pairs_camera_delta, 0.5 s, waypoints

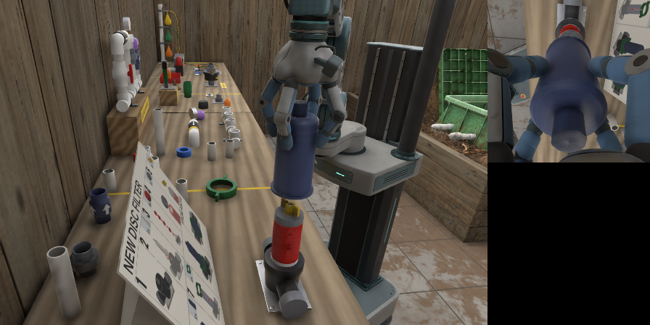R 96 -52 604, -3 90 43, -85 -25 47, 67, tips 0 -42 157, 42 0 157, 0 44 157, -44 0 157. Base. Camera 558, 4 -90 -43

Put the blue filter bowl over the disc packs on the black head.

position x=-1 y=+15 z=-10 rotation rx=-0.2 ry=-0.2 rz=+0.3 grip=-15 thumb thumb_x=+0 thumb_y=+9 thumb_z=-2 index index_x=-14 index_y=+2 index_z=-4 middle middle_x=+1 middle_y=-17 middle_z=-5 ring ring_x=+14 ring_y=+1 ring_z=-4 | base forward=+0 left=+0 turn_left=+0.0
